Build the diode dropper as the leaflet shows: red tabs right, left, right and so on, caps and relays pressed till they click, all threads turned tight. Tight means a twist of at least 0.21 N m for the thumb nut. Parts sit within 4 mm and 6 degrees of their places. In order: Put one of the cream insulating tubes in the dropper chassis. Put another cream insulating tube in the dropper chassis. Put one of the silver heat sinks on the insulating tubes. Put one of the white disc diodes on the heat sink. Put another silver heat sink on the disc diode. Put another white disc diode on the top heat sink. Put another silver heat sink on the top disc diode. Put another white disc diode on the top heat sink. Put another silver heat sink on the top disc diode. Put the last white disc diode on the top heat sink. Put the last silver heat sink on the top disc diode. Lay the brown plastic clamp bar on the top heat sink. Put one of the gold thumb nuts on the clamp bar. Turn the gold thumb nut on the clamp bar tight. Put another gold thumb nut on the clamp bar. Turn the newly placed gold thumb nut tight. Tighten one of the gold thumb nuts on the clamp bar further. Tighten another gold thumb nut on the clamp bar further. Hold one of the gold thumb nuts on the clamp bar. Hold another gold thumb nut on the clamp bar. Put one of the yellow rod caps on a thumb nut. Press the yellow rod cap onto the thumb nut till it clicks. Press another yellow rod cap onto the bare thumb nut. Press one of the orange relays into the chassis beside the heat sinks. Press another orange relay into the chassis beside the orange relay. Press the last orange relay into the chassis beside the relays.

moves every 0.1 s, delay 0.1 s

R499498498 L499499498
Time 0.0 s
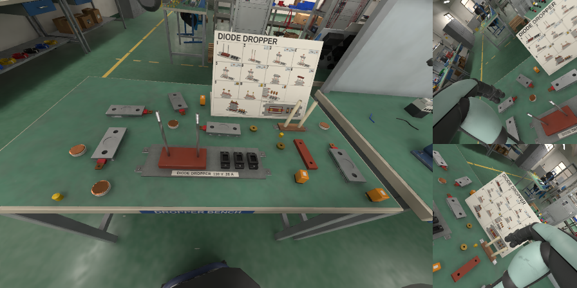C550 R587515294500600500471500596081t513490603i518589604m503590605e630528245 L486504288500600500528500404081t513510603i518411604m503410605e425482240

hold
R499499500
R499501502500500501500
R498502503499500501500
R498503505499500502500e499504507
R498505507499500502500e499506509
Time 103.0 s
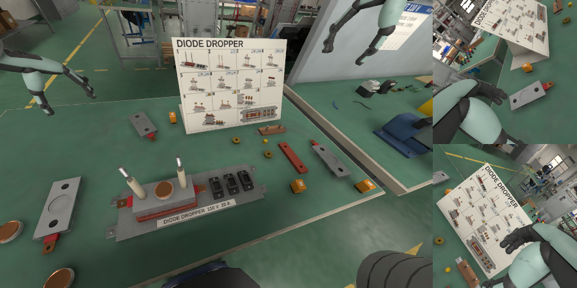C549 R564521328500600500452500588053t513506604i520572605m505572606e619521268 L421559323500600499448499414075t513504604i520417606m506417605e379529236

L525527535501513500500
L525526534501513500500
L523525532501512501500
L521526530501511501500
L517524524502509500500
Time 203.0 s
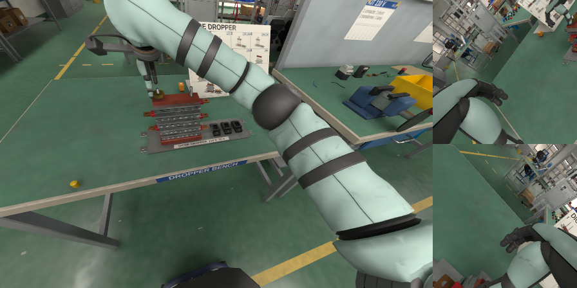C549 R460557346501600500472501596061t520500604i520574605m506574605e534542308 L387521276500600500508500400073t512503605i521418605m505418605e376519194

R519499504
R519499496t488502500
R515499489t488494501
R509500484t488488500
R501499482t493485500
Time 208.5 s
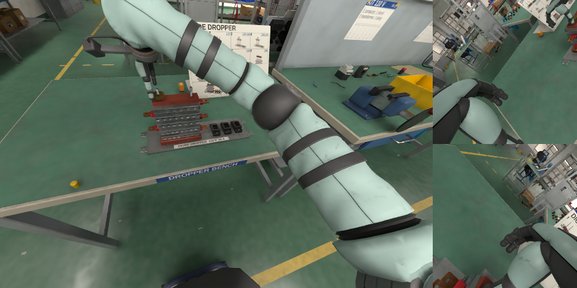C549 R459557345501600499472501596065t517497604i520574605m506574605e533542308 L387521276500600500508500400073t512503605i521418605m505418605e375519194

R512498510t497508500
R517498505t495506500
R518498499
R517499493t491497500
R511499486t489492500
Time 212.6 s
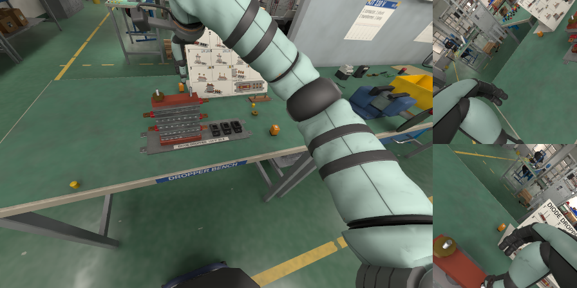C549 R483546346500600500471500596043t513513605i520568605m506568605e554539311 L387521276500600500508500400073t512503605i521418605m505418605e375519193

R546514521
R545518521e530525497
R545521521
R544523522
R544523521
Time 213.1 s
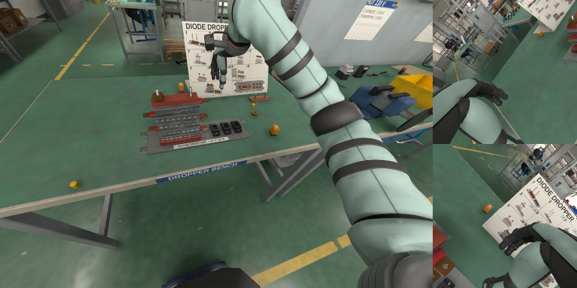C549 R508555358500600500471500596045t513510605i520568605m506568605e573550310 L387521275500600500508500400073t512503605i521418605m505418605e375519193

R544523520
R543523520
R543523520
R543523520e515518491
R541523520
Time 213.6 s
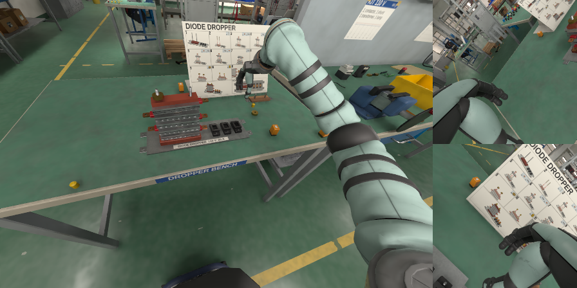C549 R532569370500600500471500596046t513510605i520568605m506568605e588560304 L387521275500600500508500400073t512503605i521418605m505418605e375519193

R539523519
R532522515
R524521510
R514518505
R505515501
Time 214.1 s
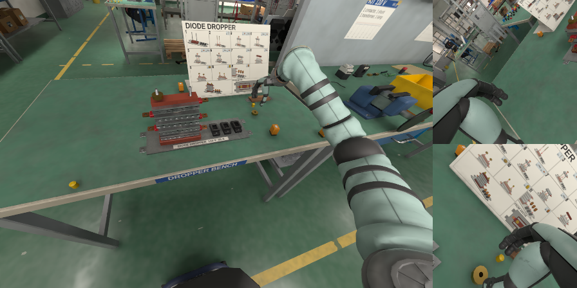C549 R551582379500600500471500596046t513510605i520568605m506568605e593567299 L387521275500600500508500400073t512503605i521418605m505418605e375519193

R501508499
hold
hold
R500498499
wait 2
R499498499
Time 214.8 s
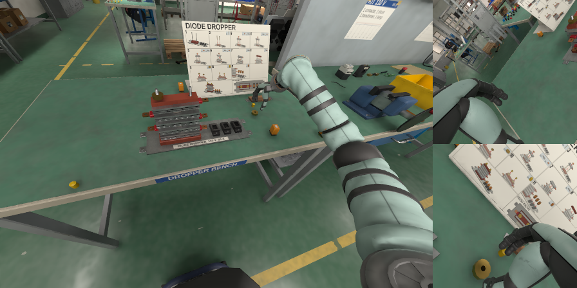C549 R552586380500600500471500596046t513510605i520568605m506568605e594569298 L387521275500600500508500400073t512503605i521418605m505418605e375519193

hold
hold
hold
R500504499
R500510499
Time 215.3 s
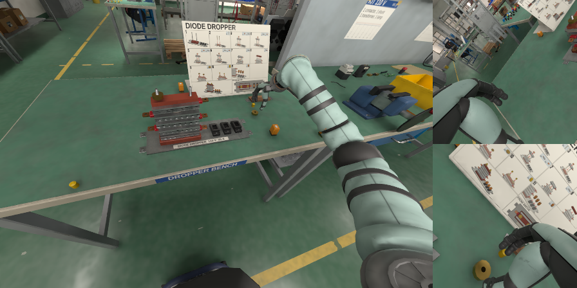C549 R552587380500600500471500596046t513510605i520568605m506568605e594569299 L387521275500600500508500400073t512503605i521418605m505418605e375519193

R500515499
R500518499
R500517499
R500513499
R500508499
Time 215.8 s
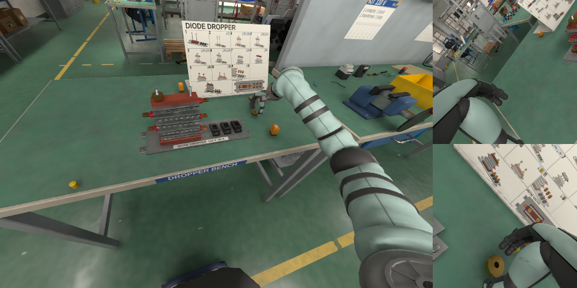C549 R551596380500600500471500596046t513510605i520568605m506568605e594573297 L387521275500600500508500400073t512503605i521418605m505418605e375519193

hold
R501499499
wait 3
Rt500505500i500495500m500495500
hold
Ri500495500m500495500
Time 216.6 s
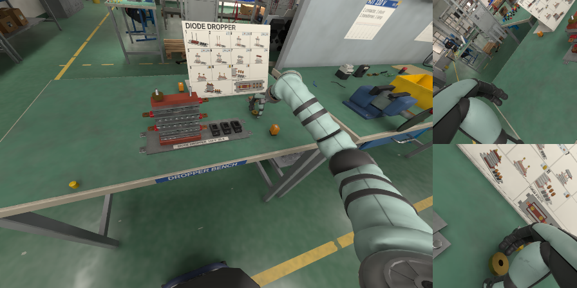C549 R552598380500600500471500596042t513512605i520566605m506566605e594574297 L387521275500600500508500400073t512503605i521418605m505418605e375519193

Rt500504500i500495500m500495500
Rt500504500i500495500m500495500
Rt500504500i500495500m500495500
Rt500504500i500495500m500495500
Rt500504500i500495500m500495500
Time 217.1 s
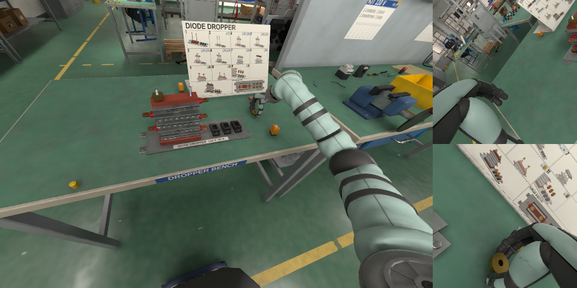C549 R552598380500600500471500596029t513517605i520559605m506559605e594574297 L387521275500600500508500400073t512503605i521418605m505418605e375519193

Rt500505500i500495500m500495500
Rt499500500m499500500
Rt500508498i499497499m500497499
Rt501515496i499494498m500494497
Rt502521494i498492497m500491496
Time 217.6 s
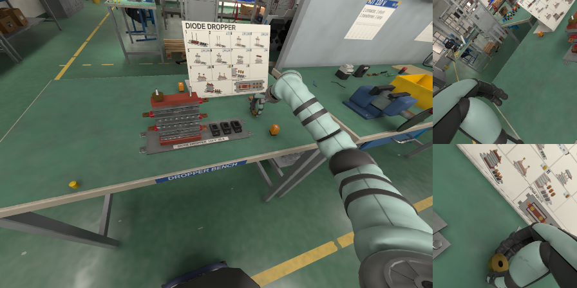C549 R552597380500600500471500596024t513519605i520555606m505556605e594574297 L387521275500600500508500400073t512503605i521418605m505418605e375519193

Rt502519494
Rt502519494i499491497m499490496
hold
R500494499
R500488499
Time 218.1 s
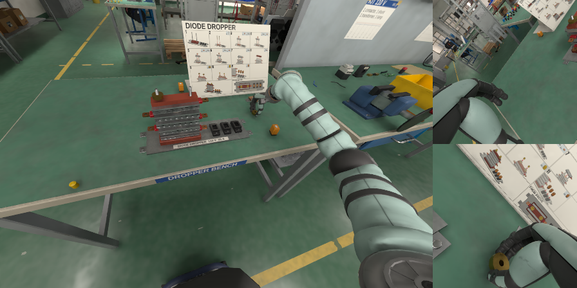C549 R552598380500600500471500596021t513522604i520555605m505556605e594574297 L387521275500600500508500400073t512503605i521418605m505418605e375519193

R497480497
R492472494
R484468489
R474466483
R466466479
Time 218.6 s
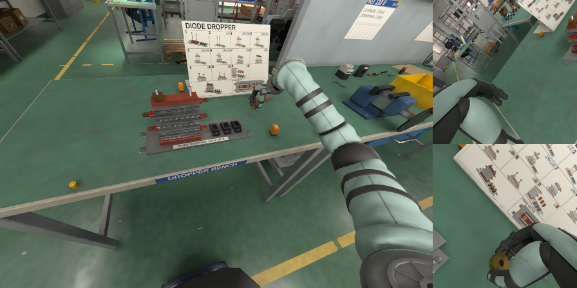C549 R548587378500600500471500596021t513522604i521554605m505556605e593569299 L387521275500600500508500400073t512503605i521418605m505418605e375519193

R462467477
R461468477
R461469476t500518495
R461469476
R461469476
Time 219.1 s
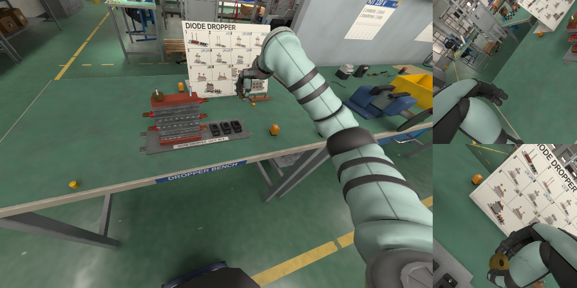C549 R527569366501600500472500596021t513522604i521554605m505556605e586561304 L387521275500600500508500400073t512503605i521418605m505418605e375519193

R461469476e472481511
R461469476e470480510
R462470477e469477508
R463470477e469475506
R466472478e469476504
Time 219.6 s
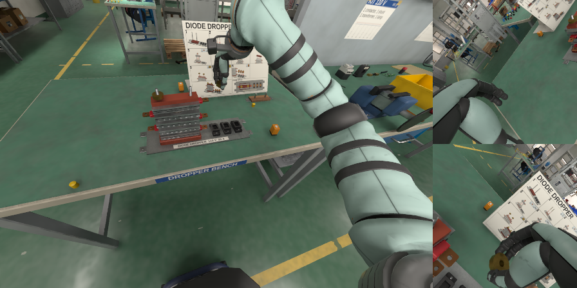C549 R505554354501600500472500596021t513521604i521554605m505556605e572548310 L387521275500600500508500400073t512503605i521418605m505418605e375519193

R470476480
R474479483
R478484486
R484491489
R491500493
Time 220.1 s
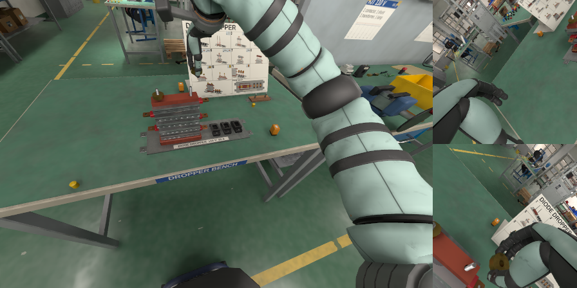C549 R488542344501600500472500596021t513521604i521554605m505556605e558536311 L387521275500600500508500400073t512503605i521418605m505418605e375519193

R497503496
R500501498
hold
hold
hold
hold
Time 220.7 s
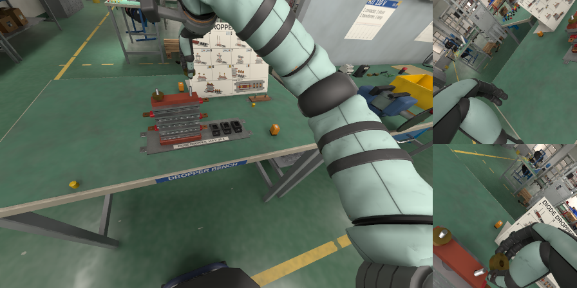C549 R485543342500600500471500596021t513521604i521554605m505556605e557535311 L387521275500600500508500400073t512503605i521418605m505418605e375519193

hold
R503499499
hold
hold
R501498499
hold
Rt503518495i498491498
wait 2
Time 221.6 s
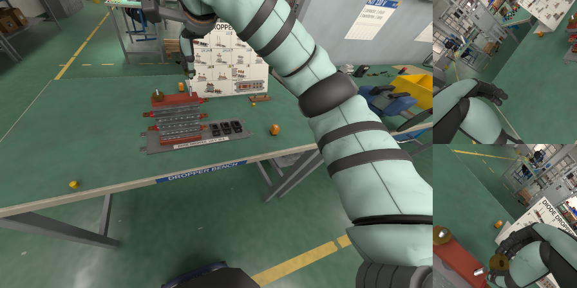C549 R486543342500600500471500596021t513521604i521554605m505556605e557536310 L387521275500600500508500400073t512503605i521418605m505418605e375519193

Rt501518494
Rt500519494
Rt499519494
hold
hold
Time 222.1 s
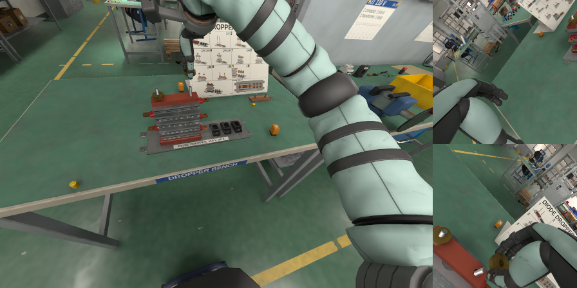C549 R486543342500600500471500596021t514521604i520554605m505555605e557536310 L387521275500600500508500400073t512503605i521418605m505418605e375519193

hold
hold
R502503499
R501509499
R501511499500500501500
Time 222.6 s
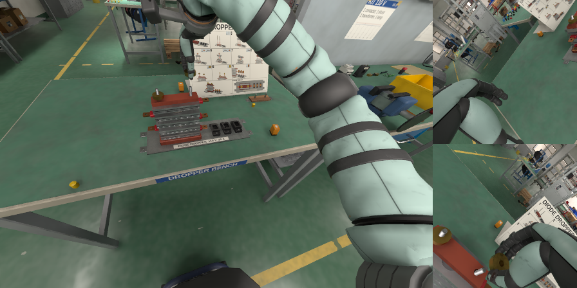C549 R486543342500600500471500596021t513522604i520554605m505556605e557536311 L387521275500600500508500400073t512503605i521418605m505418605e375519193

R501511499
R502509498
R502506499
R501504499
R501502499
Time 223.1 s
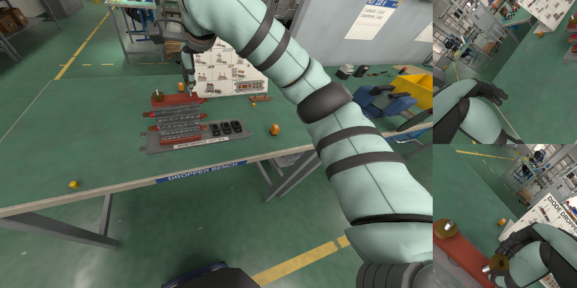C549 R486550342500600500471500596021t513522604i520554605m505556605e559540311 L387521275500600500508500400073t512503605i521418605m505418605e375519193

R501500499
hold
hold
R502503499e499508500
R503507498e500512501
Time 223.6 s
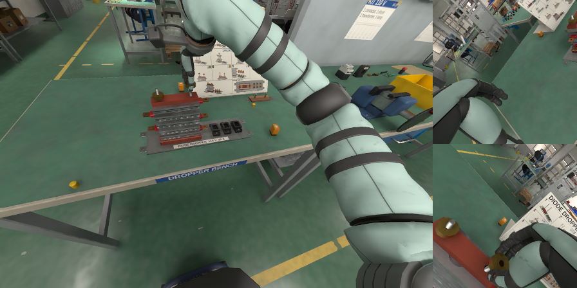C549 R486551342500600500471500596021t513522604i520554605m505556605e559541311 L387521275500600500508500400073t512503605i521418605m505418605e375519193

R503508498
R502509499
R503506499
R503503498
R502501499
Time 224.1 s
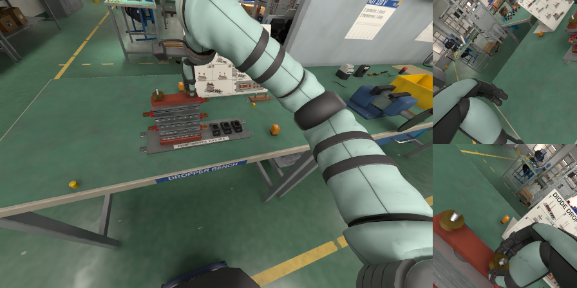C549 R486555342499600500471500596021t513522604i520555606m505556605e560545311 L387521275500600500508500400073t512503605i521418605m505418605e375519193

R502500499
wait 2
Rt501509498i499495499m500495498
Rt500501500i500500501m500499500
Rt500499500i500501500m500501500
Rt500498500i500501500m500501500
Rt500498500i500502499m500502500
R502499499t500497500m500502500
Rt499492500i499510499m500509500
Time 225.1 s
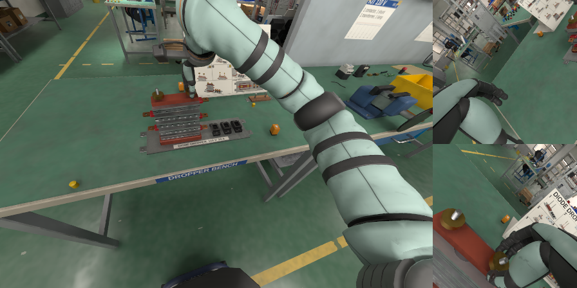C549 R486556342500600500471500596026t514520604i521558606m505559605e560546311 L387521275500600500508500400073t512503605i521418605m505418605e375519193

Rt499487500i500517499m500513500
Rt499486500i499517499m500514500
Ri500509500
Rt500495500
Ri500499500
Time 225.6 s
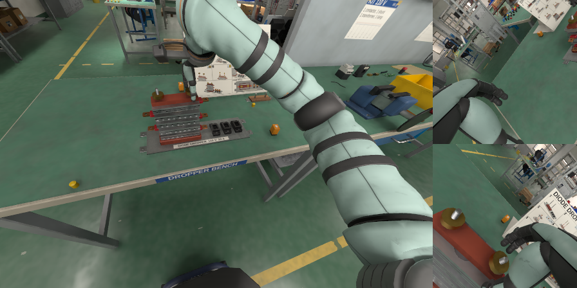C549 R486556342500600500471500596058t512504604i520575605m505575605e560546311 L387521275500600500508500400073t512503605i521418605m505418605e375519193

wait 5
R501499500
hold
R501499500
R501499501
hold
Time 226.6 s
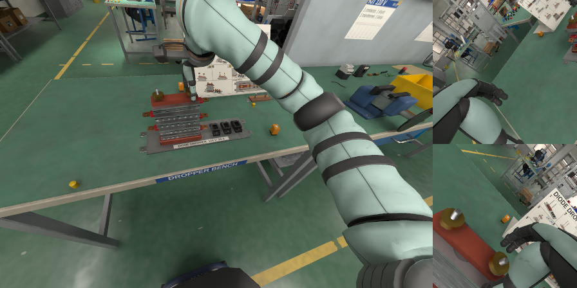C549 R486556342500600500471500596058t513504605i520574605m505575605e559546311 L387521275500600500508500400073t512503605i521418605m505418605e375519193

R501499500
R501499501
hold
hold
R501499500
R501499501
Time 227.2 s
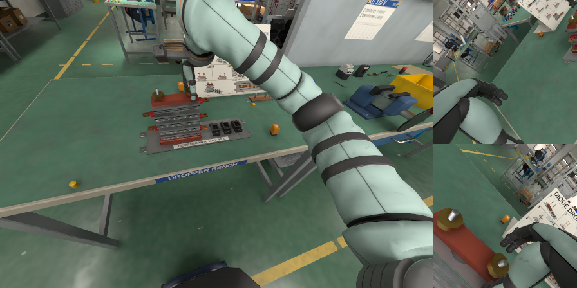C549 R486557343500600500471500596058t513504605i520574605m505575605e559546311 L387521275500600500508500400073t512503605i521418605m505418605e375519193

R501498503
R500498505
R496499506
R490499505
R488498506
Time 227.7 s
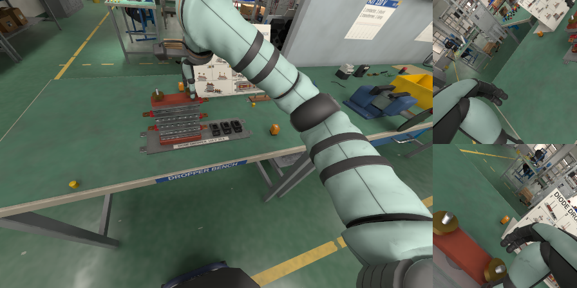C549 R485557346500600500471500596058t513504605i520574605m505575605e557547311 L387521275500600500508500400073t512503605i521418605m505418605e375519193

R491498510
R496499513t501505501
R503499514t499508501
R509499513501500500500t496509501
R516499510t493510500
